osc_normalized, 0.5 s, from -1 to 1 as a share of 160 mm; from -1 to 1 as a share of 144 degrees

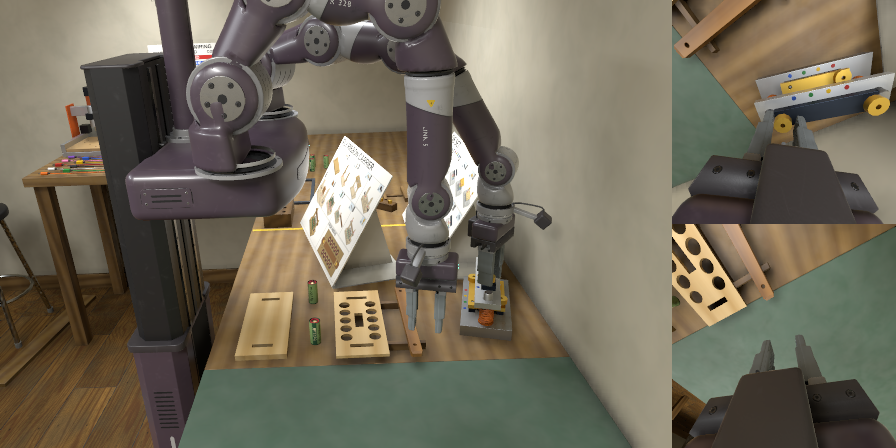R 348 -201 991, 0 0 -100, 97 -25 0, 33. L 504 -24 979, 0 -1 -100, 62 78 0, 31. Base. Camera 213 -952 1488, -1 92 -39, 100 0 -3

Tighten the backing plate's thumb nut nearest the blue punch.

[0.000, 0.000, 0.000, 0.000, 0.000, 0.000, 0.30, -0.002, 0.003, 0.000, 0.000, 0.000, -0.296, 0.63, 0.000, 0.000, 0.000]
